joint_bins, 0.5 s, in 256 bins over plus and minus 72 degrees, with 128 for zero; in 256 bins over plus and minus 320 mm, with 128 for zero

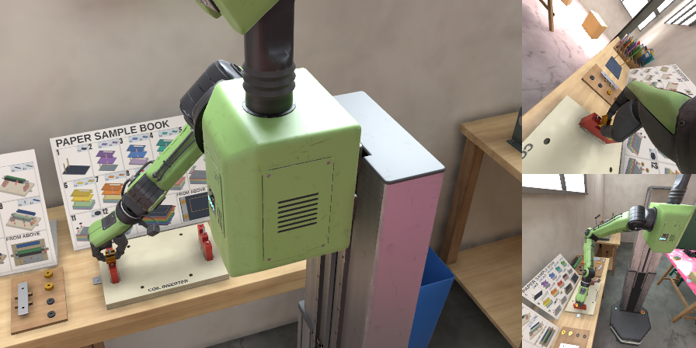R joints -43 57 102 -26 50, 290 -465 86, 1 -24 -97, 100 -3 2, 6, tips 16 32 124, 16 60 125, 7 45 63, -10 42 56. Torso joints 891. Base. Camera 274 617 1052, -26 -77 -58, -94 33 -1

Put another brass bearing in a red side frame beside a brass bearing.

128 128 127 130 128 0 128 128 128 128 128 128 128 128 128 128 128 128 128 128 128 128
